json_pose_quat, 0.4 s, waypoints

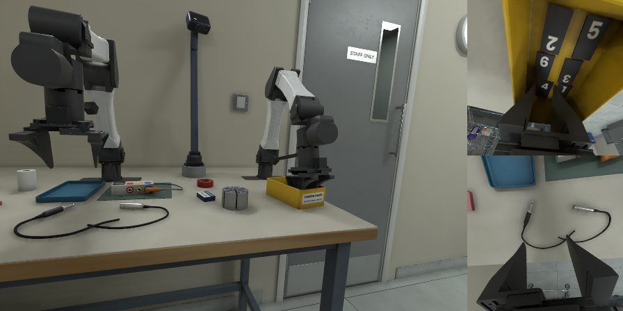R 401 -292 969, -5 -1 -100, -11 99 0, 75. L 388 260 867, 20 2 -98, -20 98 -1, 32. Camera 931 -104 1057, -95 28 -12, 28 96 5
{"right": {"position": [0.401, -0.292, 0.969], "rotation": [0.027, 0.057, -0.998, 0.004], "gripper": 0.075}, "left": {"position": [0.388, 0.260, 0.867], "rotation": [0.100, -0.100, 0.990, 0.003], "gripper": 0.032}}

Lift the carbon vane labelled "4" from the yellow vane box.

{"left": {"position": [0.389, 0.260, 0.867], "rotation": [0.101, -0.101, 0.990, 0.002], "gripper": 0.021}}
